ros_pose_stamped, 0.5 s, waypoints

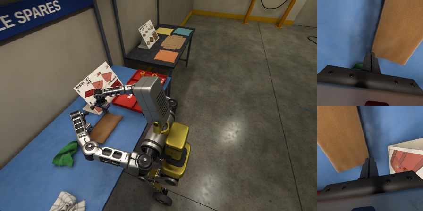R 582 -101 51, 0 0 -100, 100 0 0, 2. L 583 121 51, 0 0 -100, -100 -1 0, 2. Base. Camera -131 475 1005, 25 -63 -74, -93 -37 0
right_pose: {position: {x: 0.5817, y: -0.1009, z: 0.0506}, orientation: {x: -0.706, y: -0.709, z: -0.001, w: 0.001}}
right_gripper: {position: 0.0017}
left_pose: {position: {x: 0.5826, y: 0.1210, z: 0.0506}, orientation: {x: 0.710, y: -0.705, z: -0.001, w: 0.002}}
left_gripper: {position: 0.0018}
base: {forward: 0.0000, left: 0.0000, turn_left: 0.000}

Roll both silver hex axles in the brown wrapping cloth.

right_pose: {position: {x: 0.5912, y: -0.1019, z: 0.0250}, orientation: {x: -0.706, y: -0.709, z: 0.000, w: -0.002}}
right_gripper: {position: 0.0000}
left_pose: {position: {x: 0.5926, y: 0.1220, z: 0.0262}, orientation: {x: 0.710, y: -0.704, z: -0.002, w: -0.001}}
left_gripper: {position: 0.0000}
